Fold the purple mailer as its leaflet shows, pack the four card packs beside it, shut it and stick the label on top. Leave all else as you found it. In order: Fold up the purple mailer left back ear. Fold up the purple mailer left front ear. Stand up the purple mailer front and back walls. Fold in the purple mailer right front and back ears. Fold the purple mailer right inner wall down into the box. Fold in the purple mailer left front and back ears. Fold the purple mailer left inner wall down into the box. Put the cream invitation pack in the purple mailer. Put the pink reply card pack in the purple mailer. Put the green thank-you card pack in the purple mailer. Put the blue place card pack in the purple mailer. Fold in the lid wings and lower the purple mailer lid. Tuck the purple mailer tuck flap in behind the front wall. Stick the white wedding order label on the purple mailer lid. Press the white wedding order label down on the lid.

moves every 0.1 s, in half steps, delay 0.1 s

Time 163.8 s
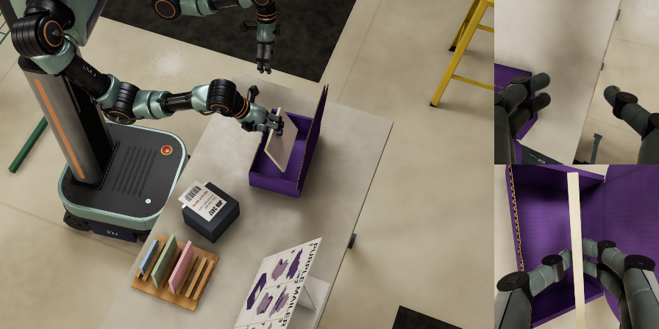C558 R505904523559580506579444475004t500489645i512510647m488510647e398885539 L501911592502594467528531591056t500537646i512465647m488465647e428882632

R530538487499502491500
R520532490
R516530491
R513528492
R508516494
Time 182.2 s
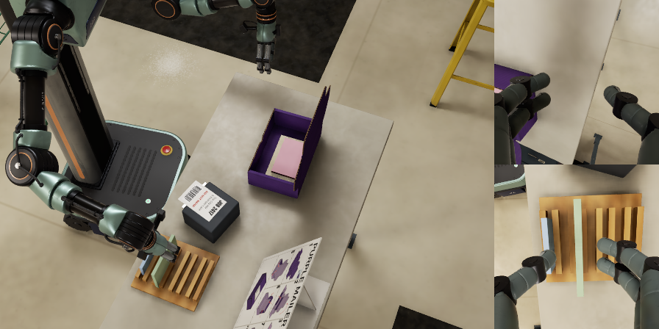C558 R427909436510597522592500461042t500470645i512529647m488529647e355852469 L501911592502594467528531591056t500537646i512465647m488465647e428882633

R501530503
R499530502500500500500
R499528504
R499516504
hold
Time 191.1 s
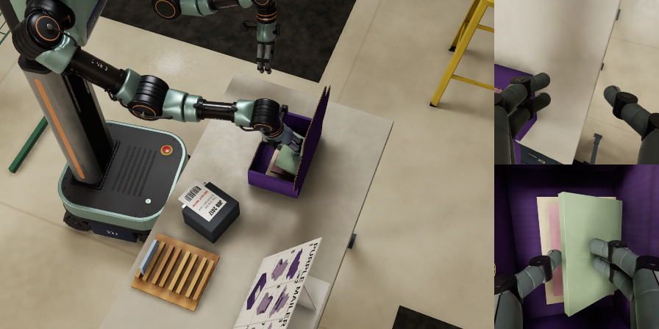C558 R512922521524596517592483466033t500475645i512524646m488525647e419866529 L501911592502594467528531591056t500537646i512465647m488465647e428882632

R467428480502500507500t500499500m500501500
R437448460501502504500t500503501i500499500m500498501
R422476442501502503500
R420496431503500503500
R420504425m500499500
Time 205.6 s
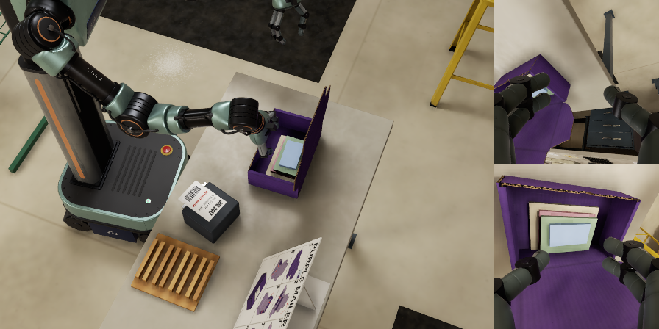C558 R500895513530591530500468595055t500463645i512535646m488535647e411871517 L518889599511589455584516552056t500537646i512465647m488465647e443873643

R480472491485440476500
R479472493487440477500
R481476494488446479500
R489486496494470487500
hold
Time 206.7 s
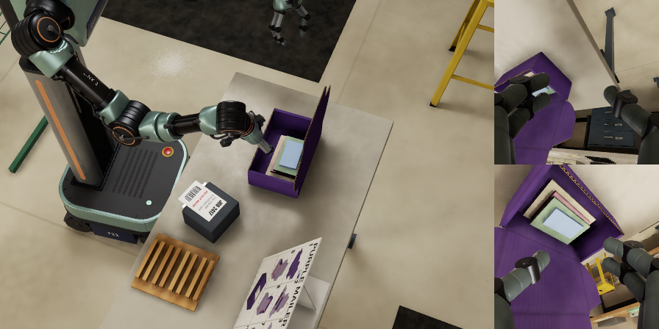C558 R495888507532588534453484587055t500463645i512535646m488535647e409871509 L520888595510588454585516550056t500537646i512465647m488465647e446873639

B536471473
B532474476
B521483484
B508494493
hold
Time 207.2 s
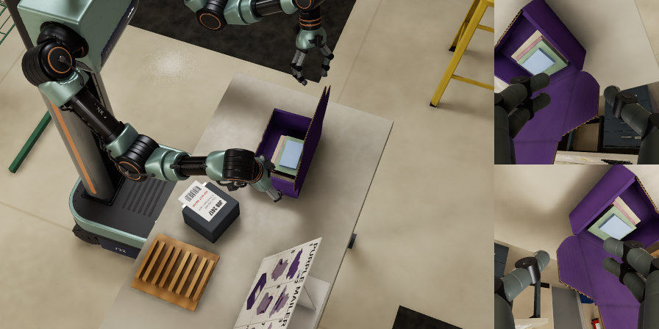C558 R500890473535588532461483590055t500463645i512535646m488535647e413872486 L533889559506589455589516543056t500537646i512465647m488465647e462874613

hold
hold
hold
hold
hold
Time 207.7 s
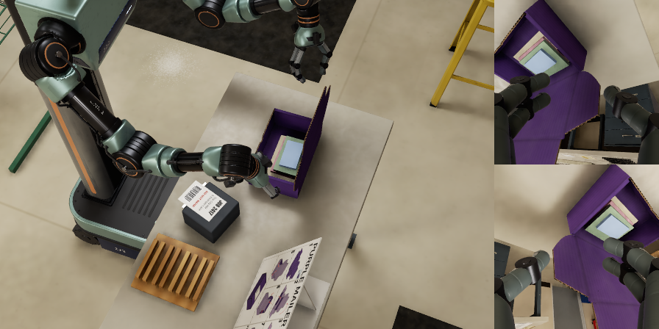C558 R500889476535588531461484590055t500463645i512535646m488535647e413871487 L532889561506589454589516543056t500537646i512465647m488465647e462873613

hold
hold
hold
R502494501512498515500 L505492504498504525500
R504488499524498529500 L509486505495506547500
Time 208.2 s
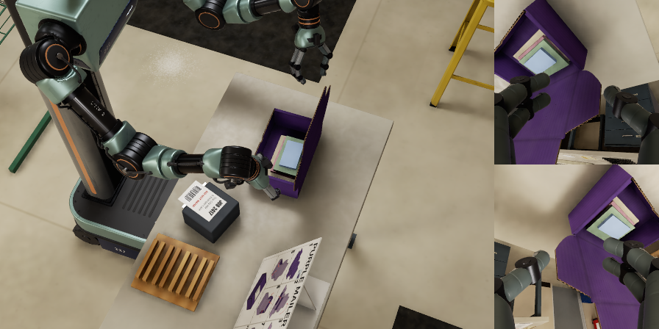C558 R499889476534589532461482590055t500463645i512535646m488535647e415869486 L531889561504589454589518542056t500537646i512465647m488465647e465871613

R506488502520498523500 L508486507497504535500
L501496504498502512500
hold
R491494501 L492494504
hold
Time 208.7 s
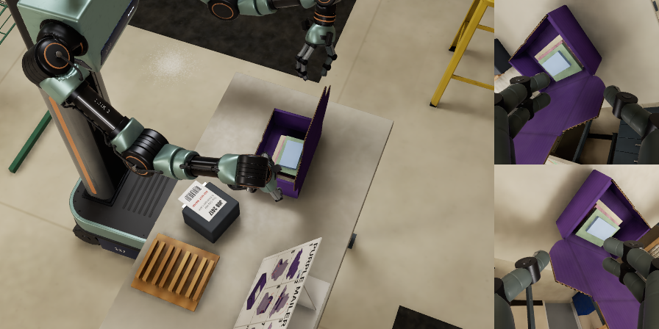C558 R500887476522588542463467587055t500463645i512535646m488535647e420864484 L533887562484586452584537539056t500537646i512465647m488465647e471864614

hold
R503502499 L503502499
L501500498
hold
hold
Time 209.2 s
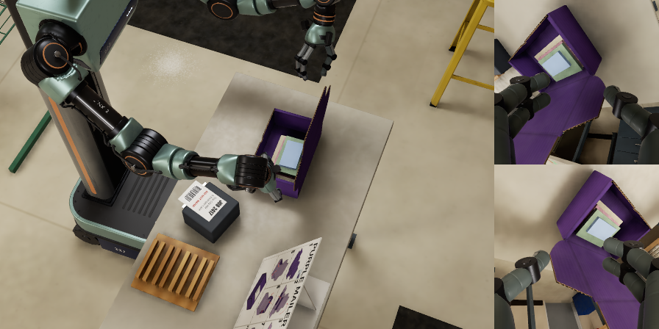C558 R500887476522588542463467587055t500463645i512535646m488535647e420863484 L533887562484586452584537539056t500537646i512465647m488465647e471864614

hold
hold
R522502497496494505500 L516502489509506499500
R544504494491486509500 L534504475516514497500
R554502497488484511500 L541504467518516497500
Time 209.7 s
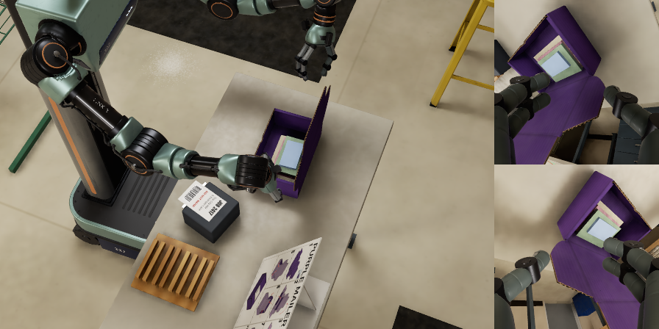C558 R502888476520589542462468587055t500463645i512535646m488535647e422861484 L534887561484587454585536539056t500537646i512465647m488465647e472862612

R547504510490488511500 L532508462516514497500
R539504523493492508500 L517504457514510496500
R527502539496500505500 L496504454509502499500
R514502545499508502500 L482502454502492501500
R505500535506520502500 L479500468497482503500
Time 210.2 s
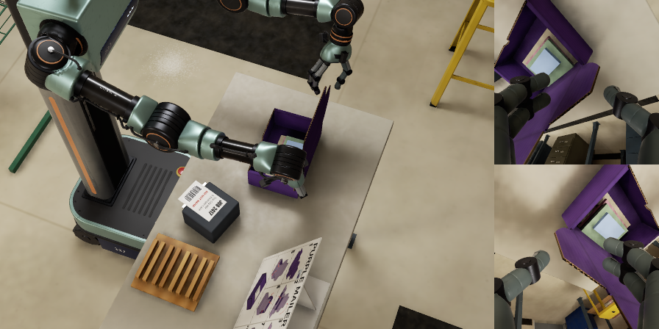C558 R515890481508593537458470585055t500463645i512535646m488535647e436842491 L541890548480593468589531534056t500537646i512465647m488465647e478842599

R501498523511528506500 L487498483495472509500
R498494512512532508500 L490496492496466513500
R497494508512534508500 L492494497497466514500
R494496506511534506500 L492496499497468514500
R493494508511534504500 L492496499496466511500
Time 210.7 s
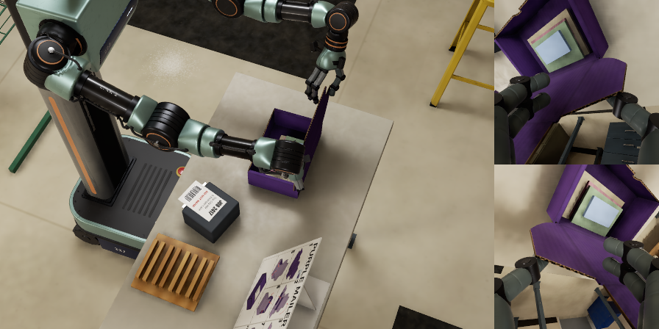C558 R516889485513590542484460590055t500463645i512535646m488535647e434848491 L538889544482590460573540556056t500537646i512465647m488465647e476847600

R491496509511534506500 L488494498494464511500
R491496509509534505500t500501501 L487494500497464509500
R492496510509534505500 L487496500497466509500t500498500
R492496510508536507500 L486496497497464509500
R492496512508536507500 L485496495499464510500t500497499
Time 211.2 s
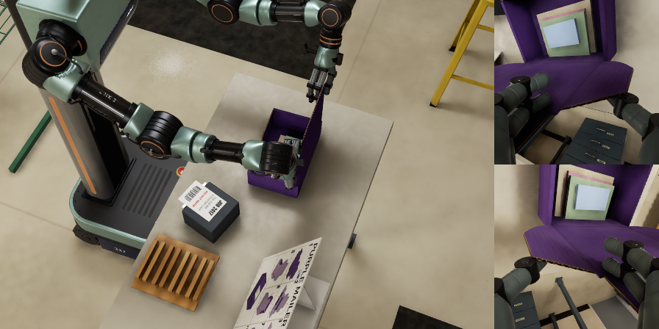C558 R515889487522587544512453587057t500462646i512535646m488535647e430856491 L537889544487587453550547573057t500539646i512465647m488465647e472856602

R490496516508536507500m500501500 L484496492499464510500
R492498518508536507500t500503500 L482496490499464510500
R493498521506536506500 L482498490499464510500t500496500m500498500
R496498524506536506500t500503499 L482498485501464509500m500497500
R499498529506534508500t500503499m500502500 L480498478503464509500
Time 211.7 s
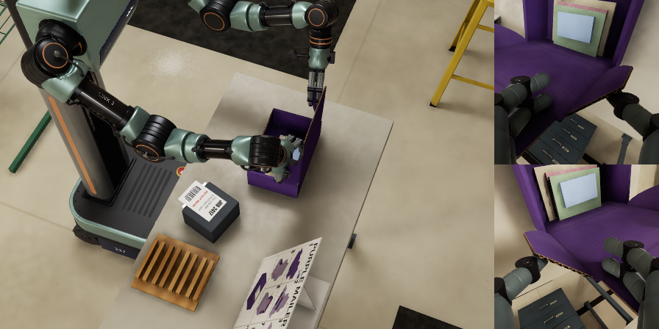C558 R514888491532586539546449573056t500462646i512535646m488535647e425866496 L533889542497586449515551585055t500538645i512465647m488466646e465865601

R502500537504530508500t500503499 L477498469501468509500
R507500542503524505500m500501500 L478498465502476507500m500497501
R505498529501514503500t500503500 L485498476501486503500
Rm500499500 Lm500497500
Rt500502500
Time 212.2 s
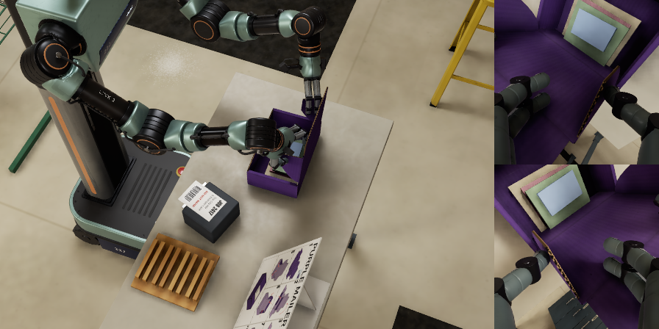C558 R515888498536587534563450560055t500464645i512535646m488536646e425868503 L529888535504587451493550587055t500537646i512465647m488464647e460867596

hold
L497498501500502500500
R492492491501488498500t500501500 L497492514499514497500
R487488477499474496500 L499484534497524495500m500499500
R482484458498472493500 L511482554498522493500m500501500
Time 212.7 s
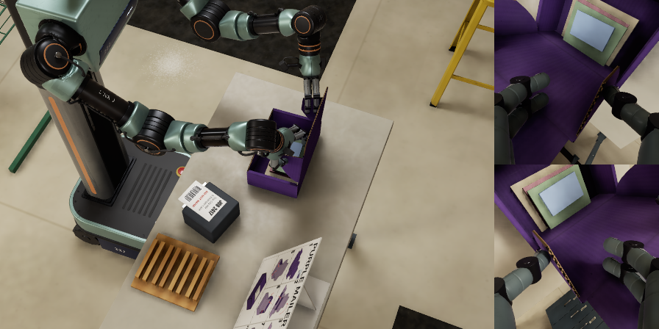C558 R514888496534586538556450565055t500464645i512535646m488535647e425867500 L529887538501586450502550586056t500536646i512465647m488462647e461867598

R479482444496478492500t500501500 L522482566496516492500m500502500
R477484431496486492500 L529484571498508493500t500500499
R478486427496492492500t500499500 L530486567500502494500t500501500
R487486439497502503500 L527488545508494503500t500502500
R498488461497512516500 L520490517516488514500
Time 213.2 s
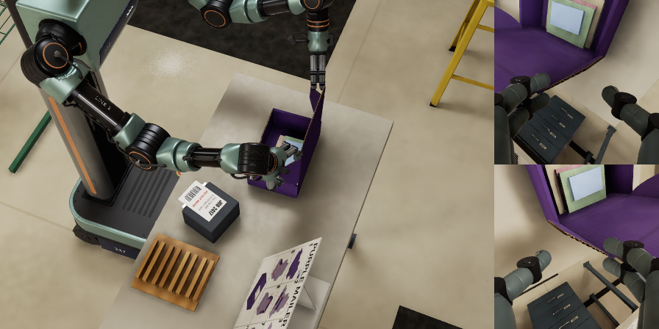C558 R509884479533586539547450573054t500464645i512535646m488535647e422863487 L537884555501587450508549587055t500536645i512465647m488464647e468866609

R509490480496516524500 L516492503521484520500
R513492492497518528500 L513492498521482520500
R513492498497518528500 L513492494521480520500
R513492498495520528500 L511492493520480517500
R515490501494522525500 L509490491520480517500
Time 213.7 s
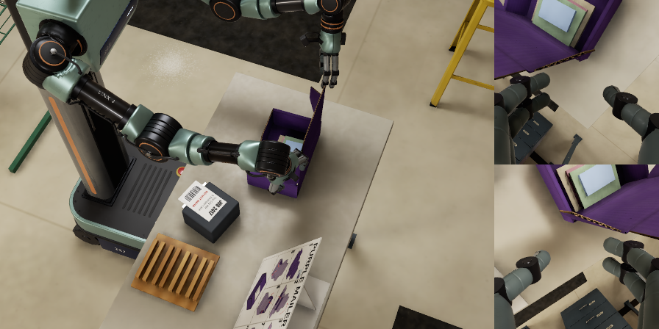C558 R512883475518593533567464565055t500464645i512535646m488535647e430852487 L541882554492594466487533593055t500537645i512465647m488464647e474854604

R513494504495524521500 L508494488518478516500
R513502513499526516500 L501502485509476516500
R508512520504528512500 L494512481502474513500
R505520529511528506500 L485520476496472511500
R503526535515528499500 L480526472489470509500
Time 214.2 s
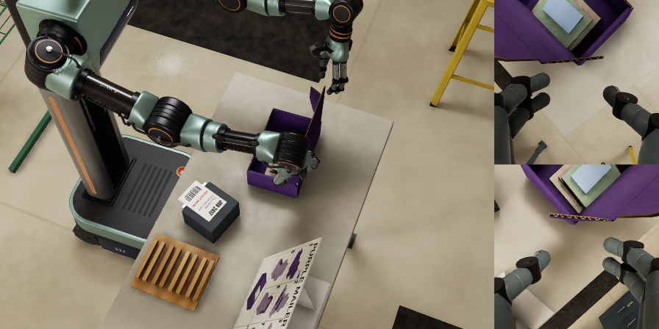C558 R516884478509595530586477546055t500464645i512535646m488535647e437839490 L542884550484595472462520590055t500537645i512465647m488464647e479840599

R500532538516530495500 L474532470485470508500
R498528537516528497500 L477528473487472506500
R498516525511518497500 L484516484492482504500
R499504510 L492506493
hold
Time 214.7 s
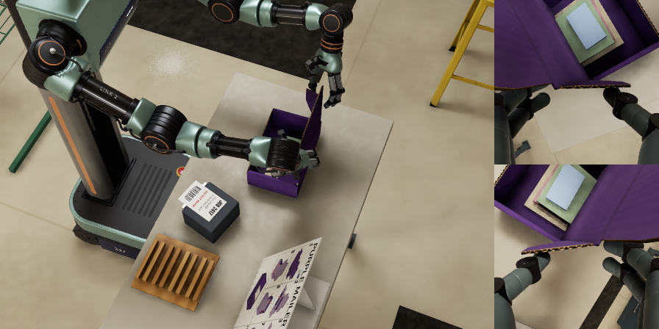C558 R517891486519590539593471523055t500464645i512535646m488535647e433851493 L537891543487591460442525577056t500537645i512465647m488464647e473852599

hold
hold
hold
R495496503 L495496503
L494496504t500500501
R495498503
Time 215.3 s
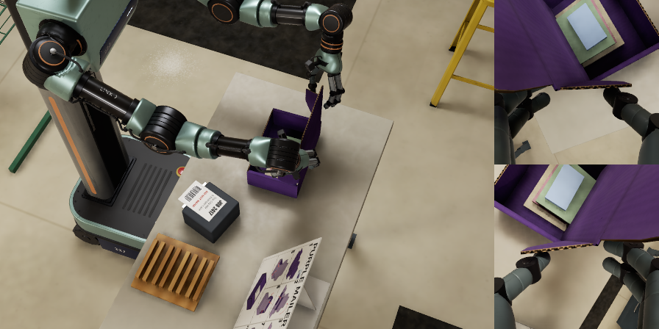C558 R517891486519590539593471523055t500464645i512535646m488535647e433851492 L537891543486591460442525577056t500537645i512465647m488464647e473852599

R495498503
hold
hold
R498494518501500503500 L487494487497500501500
R501492536505500504500 L479490474495500503500t500500499
R497492541 L472494476494500500500
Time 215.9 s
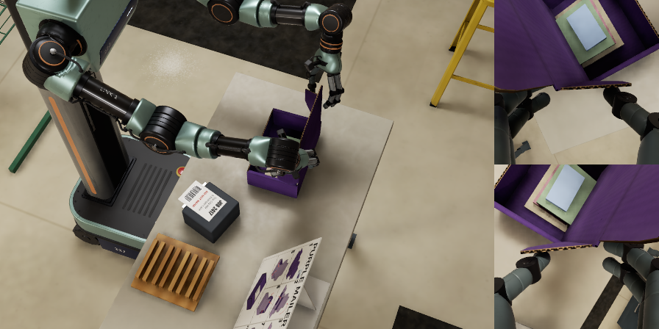C558 R517890487518590540593472523055t500463645i512535646m488535647e433851493 L536890542486590459442526577056t500537646i512465647m488464647e473852599

R489496539503500499500 L467500485493500496500
R477504530500500494500 L463506496493498489500
R466512520498500487500 L460512506494498485500t500499500
R461518516496500486500 L461518510496500488500
R464524513496502486500 L465522511496500488500
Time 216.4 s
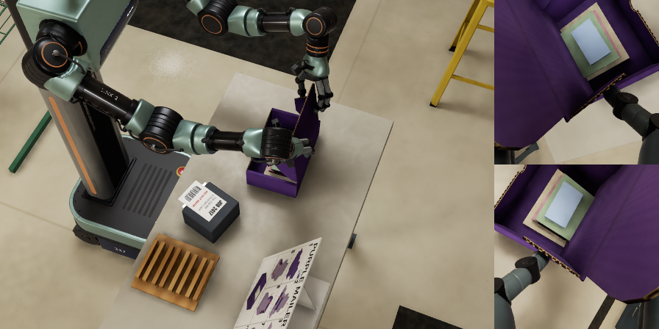C558 R514891496522589540592467523056t500463645i512535646m488535647e429861498 L529891539492589454443534575056t500537645i512465647m488464647e464864598

R468526513496502486500 L468526513496500488500
R471524511496500488500 L472526509495500490500
R480514508 L481516506498500493500
hold
R499500502
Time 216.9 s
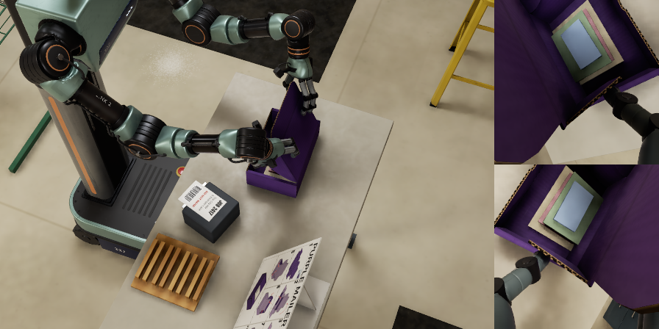C558 R506897498531587537588458524056t500463645i512536646m488535647e418875503 L521897541501587451447542574056t500537645i512463647m488464647e453875599

Li500502500
R497500503 L497502501
R489510507497502497500 L491512503499500497500i500503499
R482522511496504494500t500501500 L485522508497502495500t500499501
R477526511496504494500 L480526508497504495500
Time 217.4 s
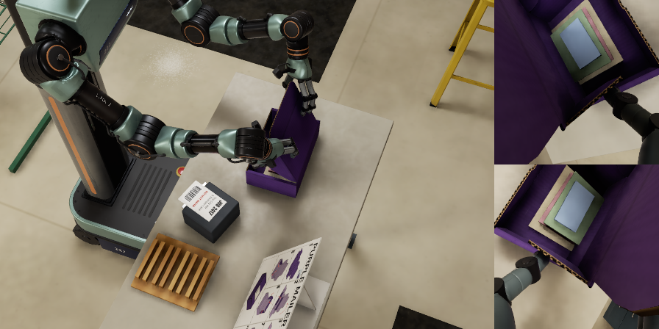C558 R505899499533588535588458524056t500463645i512536646m488535647e415878505 L521899542502587451448543574056t500537645i512464646m488464647e450877600

R479526512493504496500 L482526509497504495500i500502500
R482528511493504496500 L485528508496502494500t500499500
R482528509496502494500i500498501 L485530508493500496500
R482530509498500493500 L485530508493500496500
R485528508498500493500 L487526506496500494500
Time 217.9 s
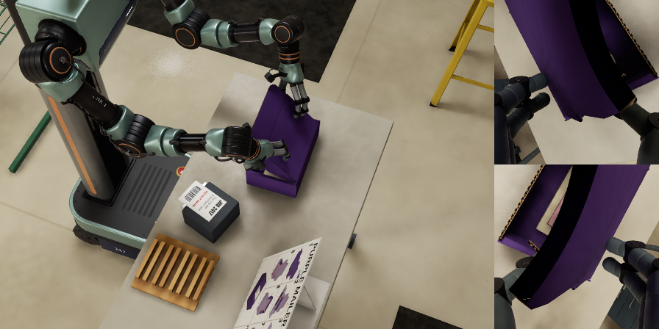C558 R500907501538587530586454523056t500463645i512537647m488535647e407884510 L516907544505585447451548573056t500537646i512464646m488464647e443883604

R490518505 L491516503497500497500
Ri500496500 Lt500499499
hold
Ri500495499
R497502501 L497498501i500502501
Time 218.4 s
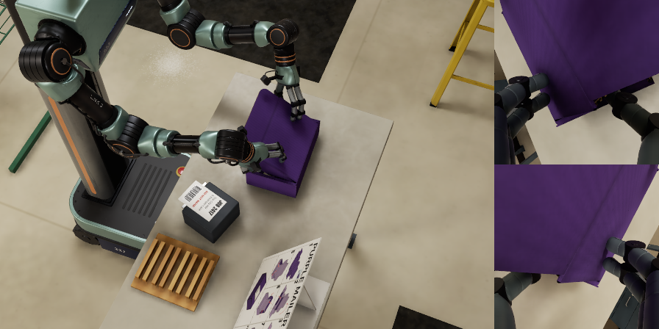C558 R499910502541586530584452523056t500463645i512537647m488535647e404886511 L515910544506583445453551572056t500537645i512464646m488464647e441885605

Ri500495499
R499502496498494506500 L501498503506504502500
R503502486493484515500i500494500 L506500506516512503500i500502500
R507502479491478520500 L510500508523516506500
R508502477490476522500 L513500506527518507500
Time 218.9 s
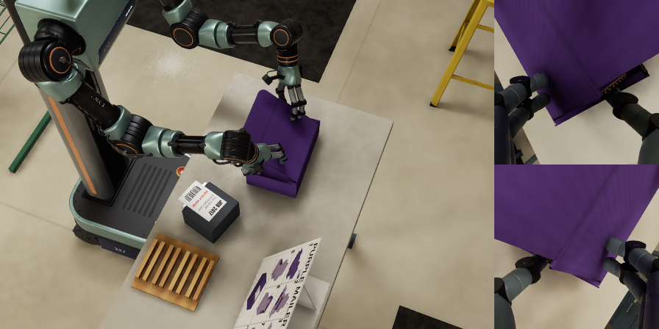C558 R499910499530590530585460534055t500463645i512536647m488535647e411881508 L516910545500589454457542580056t500537645i512464647m488464647e446881602

R506504481494478523500i500494500 L510504508526518511500
R503508486497482527500 L508508509524514516500t500500501
R499512489502486530500t500499500 L505514510520512522500t500501500
R498518493507492530500 L502518507516508527500i500502499
R497514497505496523500 L500514506511504523500
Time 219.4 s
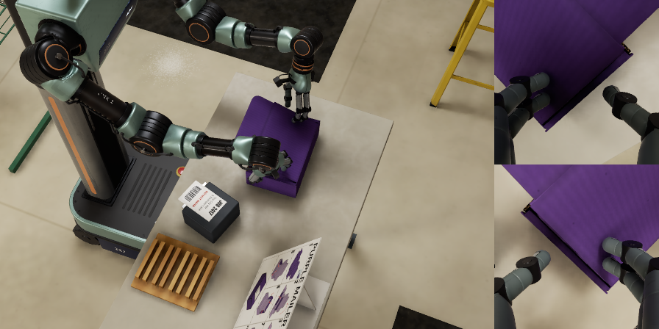C558 R500914495501594534586482547054t500463645i512533647m488536646e424868502 L518914547479594474464518591056t500537645i512465647m488464646e459869598

R496506499503498511500i500500499 Li500501500
Ri500503500 Li500499500
Ri500504500 Li500498500
Lm500502500
R502484501499500497500t500492500i500510500m500507500 L503486499m500503500
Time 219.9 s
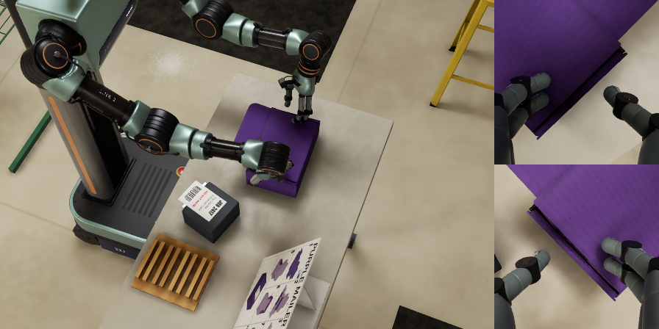C558 R500915495496594535587485548055t500463645i512534646m488537646e426865501 L518914548475594476463514592057t500537645i512465646m488463647e462867598

R511460497501500492500t500484500i500518500m500518500 L510464495
R515436501502496482500t500483500i500518500m500518500 L522448486499506496500
R509422511499490470500t500489500m500511500 L528442472496514488500m500501500
R500424532497480459500 L534452456491526478500
R489432551498468451500 L534474444487536468500m500499500
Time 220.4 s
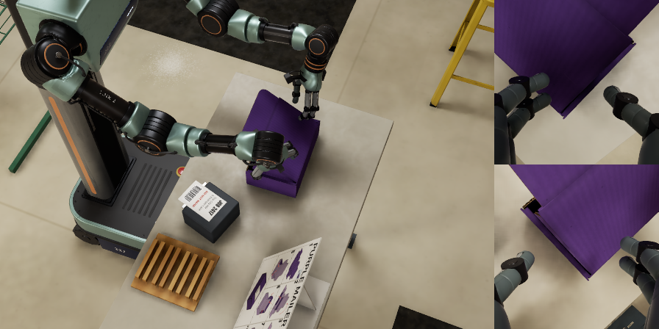C558 R503899498514593535577468555091t500445646i512554647m488554647e423870503 L525903541480595475475520595056t500537645i512464646m488465647e466858594

R483440564500460449500 L532490441486542461500
R481446570504456451500 L532498441484544459500
R481448570505452453500 L534502444484544459500
R480450567508450456500 L533502446484544459500
R478452564508452456500 L527502458487532468500
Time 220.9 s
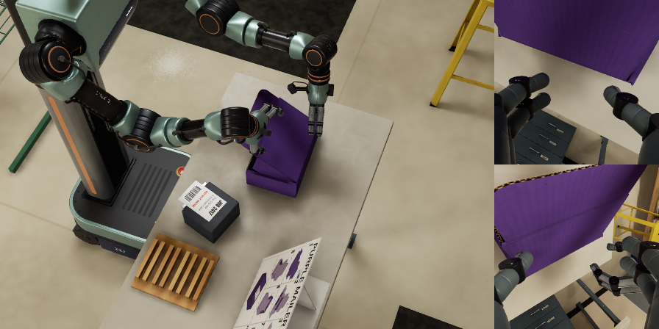C558 R498884516537579549526440576092t500445646i512554647m488554647e414880512 L536903525503594465525533591056t500537645i512464646m488464647e466853588

R477456562507452454500 L511500480492514485500
R477462558505454453500
R477466551506456449500
R482474536504468461500
R490488516502486482500
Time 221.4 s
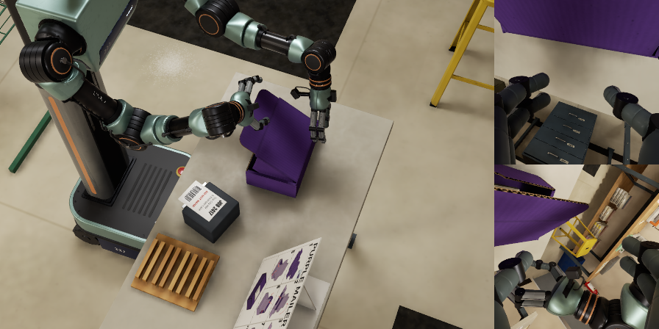C558 R493873530543559568469438572092t500445646i512554647m488554647e407884516 L537903522507592461533534588056t500537645i512464646m488464647e466853588

R496496505502496494500
hold
hold
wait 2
R499500502 L497500501
Re496488499 L497500501e504480501
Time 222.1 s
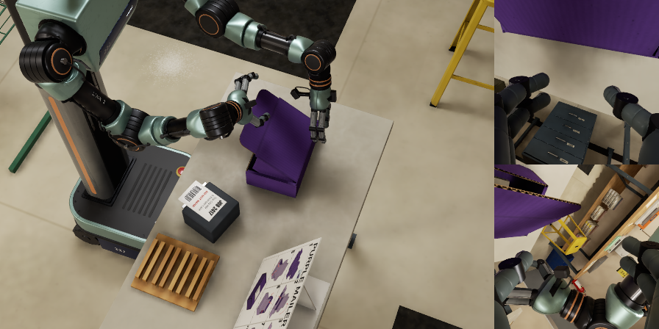C558 R493873531544557570467438571092t500445646i512554647m488554647e407885516 L537903522507592461533534588056t500537645i512464646m488464647e466853588

Re489478501 Le504468501
Re487474500 Le506462502
Re487474500 Le506460502
Re487474500 Le506458502
Re490476499 L497496503e508462503
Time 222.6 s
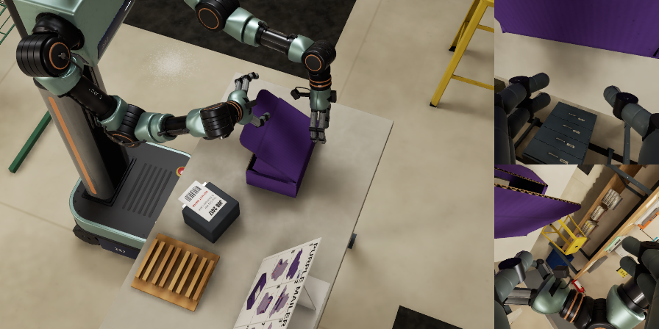C558 R493873531544557570466438571092t500445646i512554647m488554647e403878517 L537903522507592461533534588056t500537645i512464646m488464647e466844588

R498498499e494482498 Le506470500
Re499488497
hold
hold
hold
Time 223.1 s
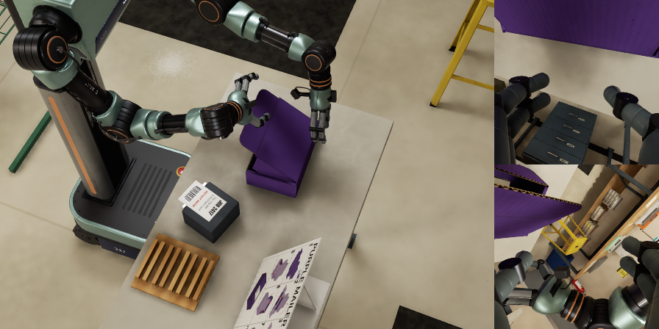C558 R493873531544557570467438571092t500445646i512554647m488554647e402876517 L537903522507592461533534588056t500537645i512464646m488464647e467841588

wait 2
B500501499
R497498503500498500500 L496496505 B500503497
B501505495
R499498504500498500500 L497498508500498500500 B501506494
R499498502500496500500 L497498509500496500500 B501507493
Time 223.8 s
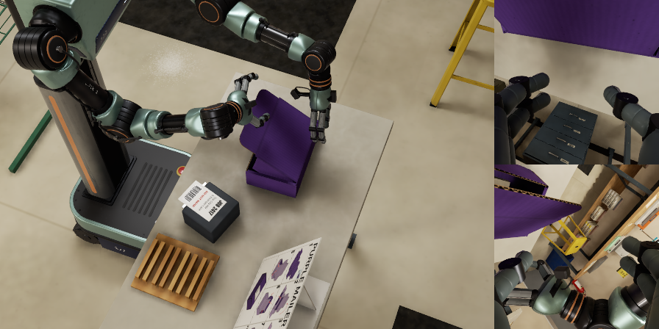C558 R493873531544557570467438571092t500445646i512554647m488554647e402876518 L537903522507592461534534588056t500537645i512464646m488464647e467841589

R497498501500496500500 L497498509500496500500 B501508491
R496496501500496500500 L496496507500496500500 B501510489
R496498501500496500500 L495496509500496500500 B501511489
R497498501500494500500 L496496511500494500500 B501512488
R497498501500494500500 L498498512500494500500 B501513486
